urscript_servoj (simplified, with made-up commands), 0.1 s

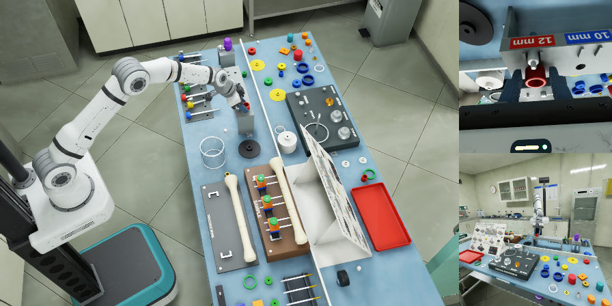R joints -6 54 75 -25 27 44, 814 31 133, 45 -15 -88, 32 95 0, 41. Torso joints 614. Base. Camera 232 -961 1466, 25 51 -82, 86 -51 -5
servoj([-0.0980, 0.9447, 1.3052, -0.4302, 0.4770, 0.7657])
rq_move(160)
set_torso([0.614])
set_base([0.000, 0.000, 0.0000])

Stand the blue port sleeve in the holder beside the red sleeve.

servoj([-0.0980, 0.9272, 1.3169, -0.4259, 0.4819, 0.7610])
